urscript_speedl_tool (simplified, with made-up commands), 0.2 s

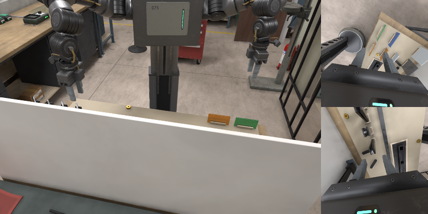R -330 548 777, 0 100 0, 26 0 97, 46. L 430 539 955, 0 100 0, 4 0 -100, 50. Base. Camera 1722, 1 62 79, 100 -1 0

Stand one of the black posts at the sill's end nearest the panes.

right: speedl(in_tool([0.025, -0.018, 0.022, 0.00, 0.00, -0.15]), a=5)
right: rq_move(148)
left: speedl(in_tool([0.000, 0.000, 0.000, 0.00, 0.00, 0.00]), a=5)
left: rq_move(138)
set_base([0.000, 0.000, 0.00])
